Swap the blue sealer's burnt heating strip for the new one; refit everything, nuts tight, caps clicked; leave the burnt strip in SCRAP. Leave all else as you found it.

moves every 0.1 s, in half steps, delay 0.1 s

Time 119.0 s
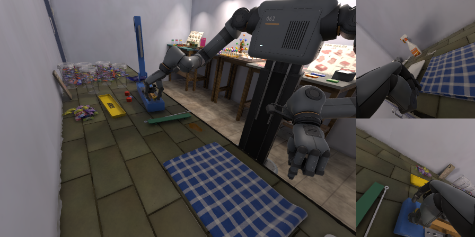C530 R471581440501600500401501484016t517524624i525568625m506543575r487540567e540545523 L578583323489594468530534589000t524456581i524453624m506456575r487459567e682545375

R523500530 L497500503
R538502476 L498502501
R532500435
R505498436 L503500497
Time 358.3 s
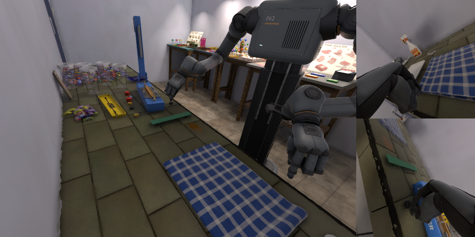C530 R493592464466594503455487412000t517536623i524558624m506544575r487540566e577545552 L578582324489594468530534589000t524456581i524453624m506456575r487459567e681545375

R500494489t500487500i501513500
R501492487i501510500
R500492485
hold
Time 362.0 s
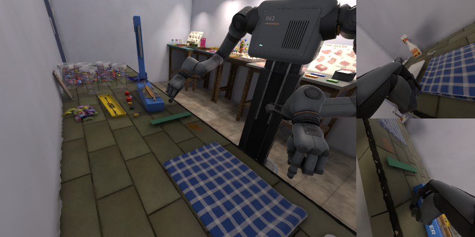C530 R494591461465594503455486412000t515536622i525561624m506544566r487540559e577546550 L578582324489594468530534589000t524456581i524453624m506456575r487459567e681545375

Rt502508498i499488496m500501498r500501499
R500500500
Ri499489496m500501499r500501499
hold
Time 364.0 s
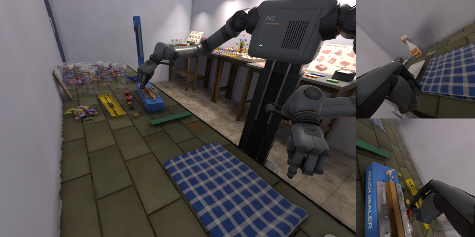C530 R454577468465594503455486412000t514537622i525560625m506545563r486543556e547534547 L578582324489594468530534589000t524456581i524453624m506456575r487459567e681545375

Rt504504499i499490496
hold
Rt503507498i499489496m500500501
Rt502509498
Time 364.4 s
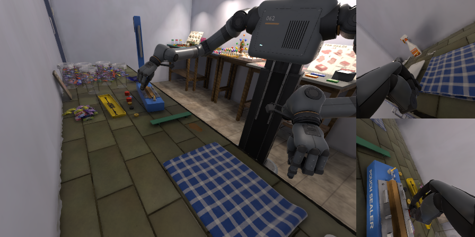C530 R454578468465594503455486412001t516535623i525560624m506545562r486543556e548534547 L578582324489594468530534589000t524456581i524453624m506456575r487459567e681545375

Ri499488495
Rr500500501
hold
R500502500i499488496
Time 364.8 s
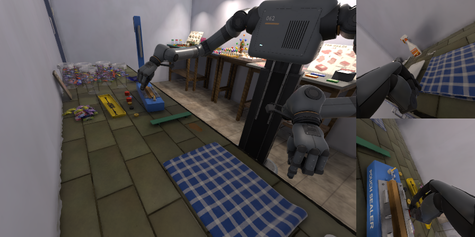C530 R454578468465594503455486412001t515535623i525560624m506545563r486543556e548534547 L578582324489594468530534589000t524456581i524453624m506456575r487459567e681545375

R498506501
R498510501501502497500t504511497i499486495
R501514502t504512496i499484493
R501516502t504513496
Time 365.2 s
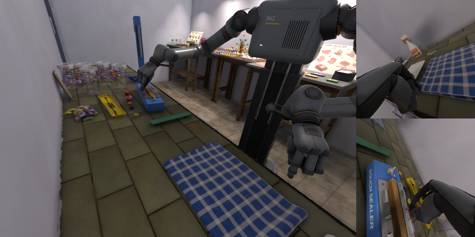C530 R454578468465594504454486412000t515536623i525560625m506545563r486543557e547535546 L578582324489594468530534589000t524456581i524453624m506456575r487459567e681545375

Ri499483493
Rt505514495i499481492
Rt505515495i498480491
hold
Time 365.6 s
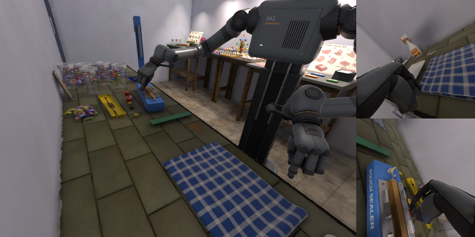C530 R454579468465594503454486412000t514537622i525560625m506545563r486543557e547535546 L578582324489594468530534589000t524456581i524453624m506456575r487459567e681545375

hold
R500510504
R499506507
R498506505
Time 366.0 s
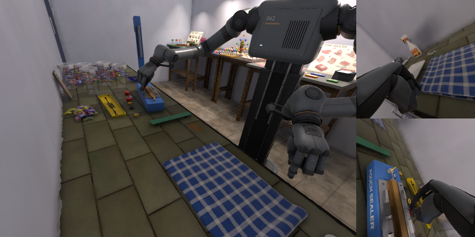C530 R454579468465594503454486412000t514537622i525560625m506545563r486543557e547535546 L578582324489594468530534589000t524456581i524453624m506456575r487459567e681545375

R496506501
hold
R497506499
R499506498
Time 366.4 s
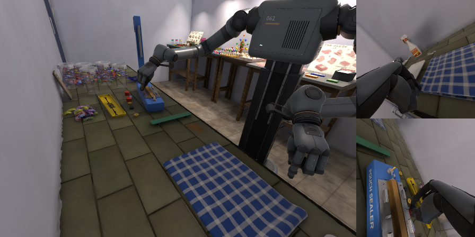C530 R454578468466594504454487412000t514537622i525560625m506545563r486543557e547535546 L578582324489594468530534589000t524456581i524453624m506456575r487459567e681545375

R499506498
R502506499
R504506499t506514496
R504506500
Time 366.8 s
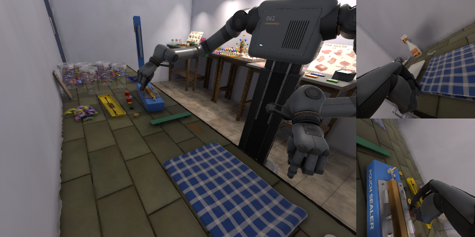C530 R454578468466594504454487412000t514537622i525560625m506545563r486543557e547535546 L578582324489594468530534589000t524456581i524453624m506456575r487459567e681545375

R503506503
R502506506
Rt505512496i498481492
R500508506t505510496i499482492
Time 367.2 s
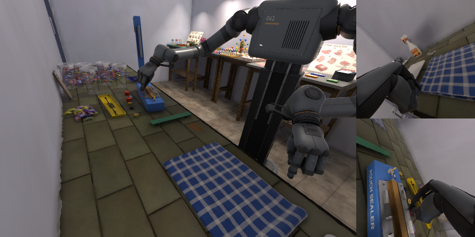C530 R454578468465594503454486412000t515537623i525561625m506545563r486543557e548535546 L578582324489594468530534589000t524456581i524453624m506456575r487459567e681545375

Rt505509497
R499506507i498482493
R498508505t504512496i498478490
R499510503t503518493
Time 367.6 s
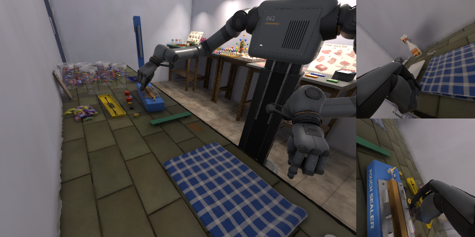C530 R454578468466594503454486412000t516537622i525561625m506545563r486543557e547534546 L578582324489594468530534589000t524456581i524453624m506456575r487459567e681545375

R500514500
hold
hold
hold
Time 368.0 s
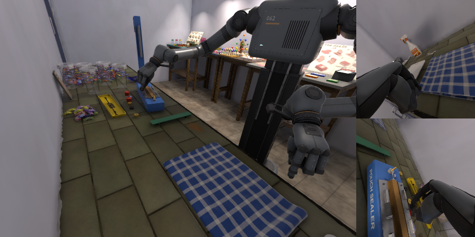C530 R454579468465594503454486412000t514539622i525561625m506545563r486543557e547535546 L579582324489594468530534589000t524456581i524453624m506456575r487459567e681545375

hold
hold
R499504503t507517494i498477490
R499498503
R499498503
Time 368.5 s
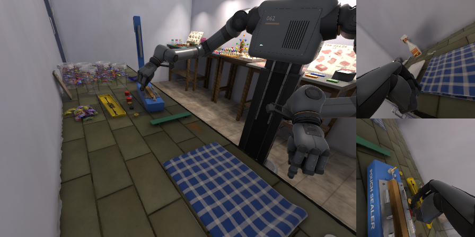C530 R454579468466594503454486412000t514539621i525561625m506545563r486543557e547535546 L578582324489594468530534589000t524456581i524453624m506456575r487459567e681545375

Rt505515494i498478490
Rt504512496i498481492
Rt504505498i499487495r500500499
Rt503502500i499491497
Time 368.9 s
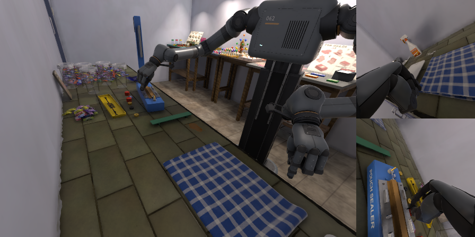C530 R454578468466594504454487412000t516539622i525562625m506545563r486543557e547534546 L578582324489594468530534589000t524456581i524453624m506456575r487459567e681545375

hold
Rt503507498i499488496
Rt503511497i499486495r500500501
Rt503514495i499483493
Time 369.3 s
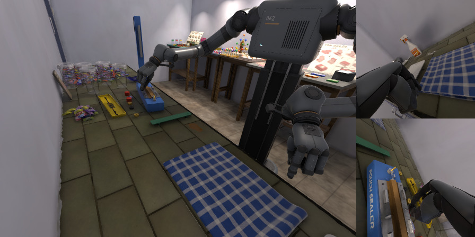C530 R454578468466594504454487412000t517537623i525561625m506545563r486543556e547534546 L578582324489594468530534589000t524456581i524453624m506456575r487459567e681545375

R501504502t503515495i498482493
R501508502498500501500t503515494i498480492
R498510501i498481492
R498512501t504513495
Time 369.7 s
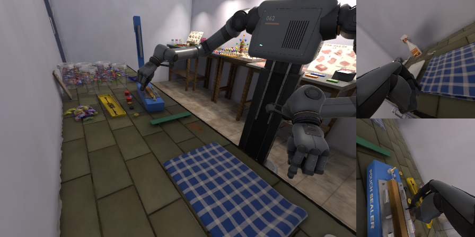C530 R454579468465594503454486412000t516539622i525562625m506545563r486543557e548535546 L578582324489594468530534589000t524456581i524453624m506456575r487459567e681545375

Rt504511496i498481492
hold
Rt504513495i498480491
Rt505514495i498479491
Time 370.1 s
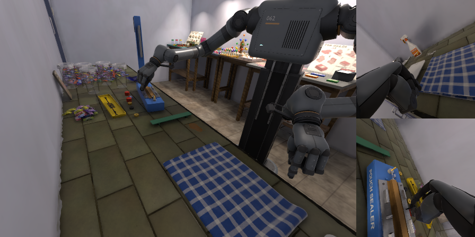C530 R454579468465594503454485412000t516539622i525561625m506545563r486543557e548535546 L578582324489594468530534589000t524456581i524453624m506456575r487459567e681545375

Rt505516494i498478490
R499510503t505517494i498477490
hold
hold
R496508501
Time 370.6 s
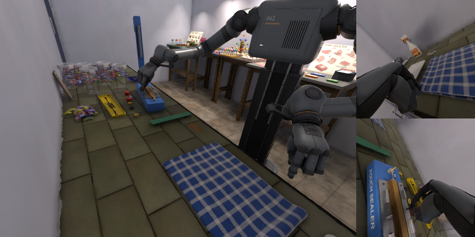C530 R454579468465594503454485412000t515539622i525562625m506545563r486543557e548535546 L579582324489594468530534589000t524456581i524453624m506456575r487459567e681545375

R494506502t505514495i498478491
R494506500
R497506499t505512496i498480492
R501506497t504511496
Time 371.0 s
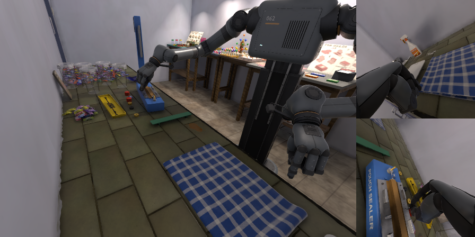C530 R453579468465594503454486412000t516539622i525562625m506545563r486543557e547535546 L578582324489594468530534589000t524456581i524453624m506456575r487459567e681545375

R503504497i498481492
R504504499t504510497i498482493
R504506500
R505504502t504509497
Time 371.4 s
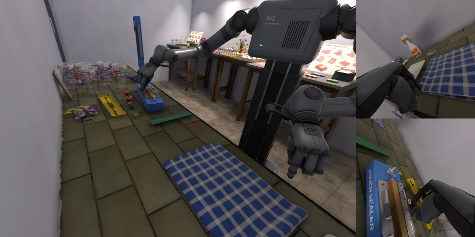C530 R454579468465594503454486412000t516539622i525562625m506545563r486543557e548535546 L578582324489594468530534589000t524456581i524453624m506456575r487459567e681545375

R506504504
R503504507i498483493
R501504508
R499504509t503508497
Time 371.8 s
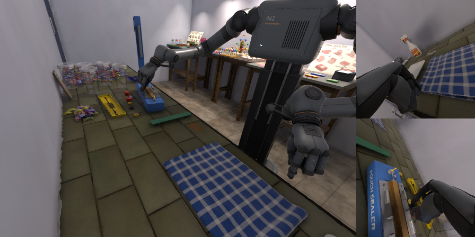C530 R454579468465594503454485412000t517539622i525563625m506545563r486543557e548535547 L578582323489594468530534589000t524456581i524453624m506456575r487459567e681545375

R497504508t503509497i498481492
R496504506t503510497i498479492
R493504505t503511496i498477490
Rt503513496
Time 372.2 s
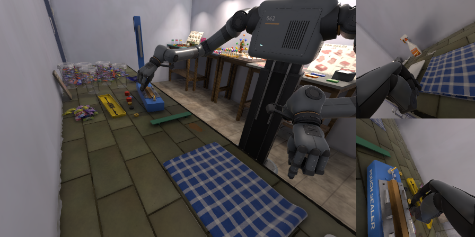C530 R454579468465594503454485412000t518540622i525563625m506545563r486543557e548535546 L579582323489594468530534589000t524456581i524453624m506456575r487459567e681545375

R496506501t502512495
R500508500t502512496
R503510501
hold
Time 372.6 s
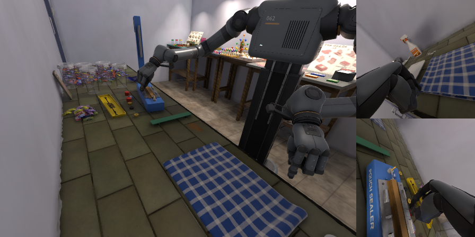C530 R454579468465594503454485412000t517539622i525562625m506545563r486543557e547535546 L578582324489594468530534589000t524456581i524453624m506456575r487459567e681545375

hold
Rt503511496i498479491
hold
hold
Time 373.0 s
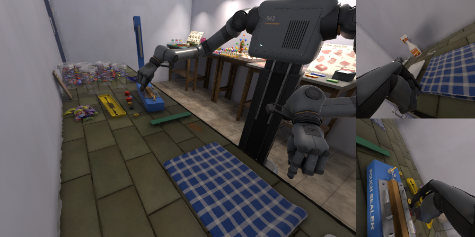C530 R454579468465594503454485412000t516540622i525562625m506545563r486543557e548535546 L578582324489594468530534589000t524456581i524453624m506456575r487459567e681545375

R500500504t504510497
R500494504
hold
R501498502t502513495i498481492
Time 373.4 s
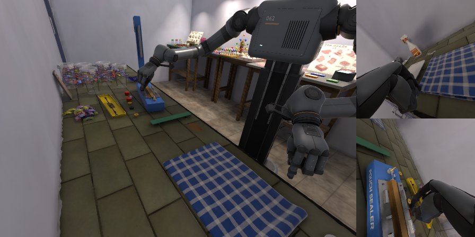C530 R454578468465594503454485412000t518543621i524555623m506545563r486543557e548534547 L578582324489594468530534589000t524456581i524453624m506456575r487459567e681545375

Rt500505498i500494498
Rt499499500i500499500m500499502r500499501
Rt500496501i500500501m500499503r500499503
Ri500499500m500499504r500499503
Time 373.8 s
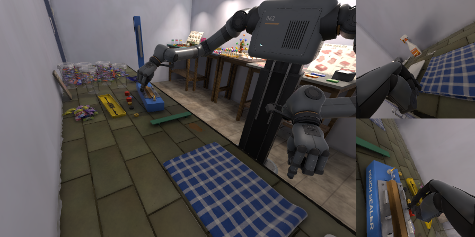C530 R454578468465594503454486412000t517543621i524556624m506544565r487542558e548534547 L578582324489594468530534589000t524456581i524453624m506456575r487459567e681545375

Rt501498501i500497499r500499503
Rt500493502i500502501m500499508r500498507
hold
Ri500503502m500500506r500499505
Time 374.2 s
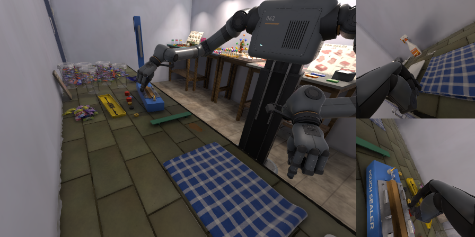C530 R454578468466594503454486412000t517538622i524558624m506543571r487540563e548534547 L578582324489594468530534589000t524456581i524453624m506456575r487459567e681545375

Rr500500502
hold
Ri500498499
R500496500
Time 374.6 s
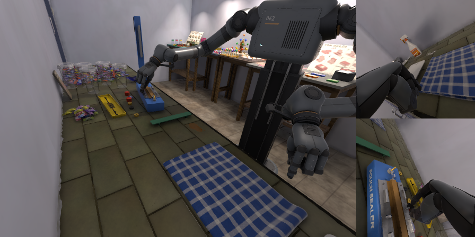C530 R454578468466594503454486412001t517535623i525561626m506543575r487540567e548534547 L578582324489594468530534589000t524456581i524453624m506456575r487459567e681545375

R500488500i500497499
R500480500501502502500t500497500i500501499
R499480498503510501500t500491500i501508499
R499486496505520502500t500489500i501511500
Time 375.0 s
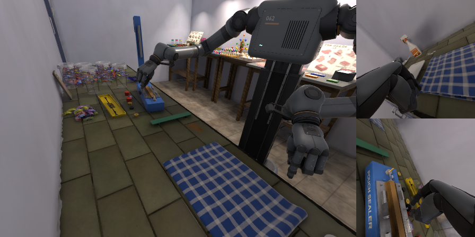C530 R454576469465594504453486413002t517533623i525559625m506543575r487540567e547534547 L578582324489594468531534589000t524456581i524453624m506456575r487459567e681545375

R498494494510532503500
R498498494512542504500
R497500493514548503500
R497502493514548503500
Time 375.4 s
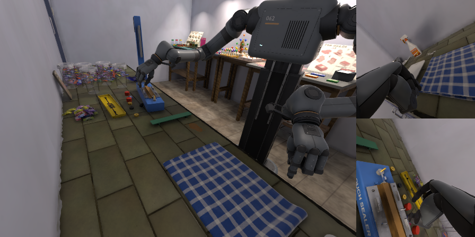C530 R453574468467592519432491427017t517523623i526569625m506543575r487540567e548540541 L578582324489594468530534589000t524456581i524453624m506456575r487459567e681545375

R497502493512548504500
R497502493512546504500
R497502493514548503500
R495502493514548503500
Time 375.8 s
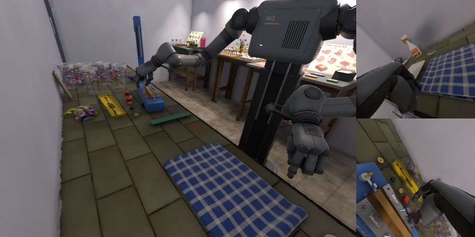C530 R453575467476588540409494459017t517523623i526569625m506543575r487540567e544547525 L578582324489594468530534589000t524456581i524453624m506456575r487459567e681545375

R495502493514546503500
R496502495514546503500
R496500495514546503500
R494500496512546504500
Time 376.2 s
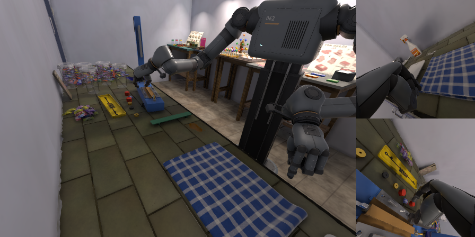C530 R452575467491583555400494493017t517523623i526569625m506543575r487540567e539548510 L578582324489594468530534589000t524456581i524453624m506456575r487459567e681545375

R494502496512548504500
R494502496514548503500
R496502495514546503500
R494502496512544504500
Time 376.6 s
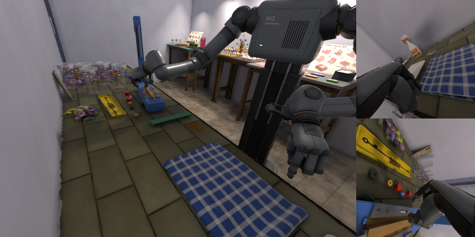C530 R452575466510578562404491527017t517523623i526569625m506543575r487540567e534544494 L578582324489594468530534589000t524456581i524453624m506456575r487459567e681545375

R495502498512540504500
R497500499510532503500
R500500500504518500500
hold
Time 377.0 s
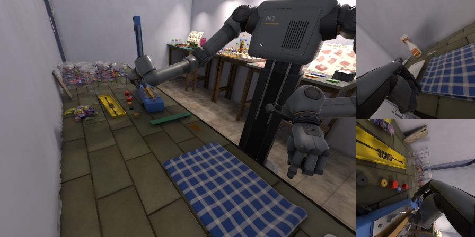C530 R452575466523574563413486548017t517523623i526569625m506543575r487540567e531538481 L578582324489594468530534589000t524456581i524453624m506456575r487459567e681545375

hold
hold
R498500501
hold
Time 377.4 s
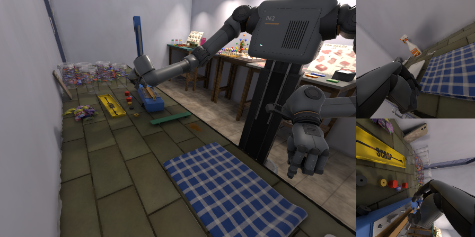C530 R452575466523574563413486548017t517523623i526569625m506543575r487540567e531538481 L578582324489594468530534589000t524456581i524453624m506456575r487459567e681545375

hold
hold
R501500497494488496500
R501502493487474490500
R504502488480456482500
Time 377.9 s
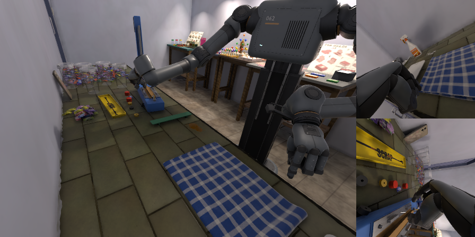C530 R452575465521575562410490543017t517523623i526569625m506543575r487540567e532540485 L578583324489594468530534589000t524456581i524453624m506456575r487459567e681545375

R504500483474444478500
R504502483471440477500
R502502484471438475500e514516563
R502502482471438475500e510510556
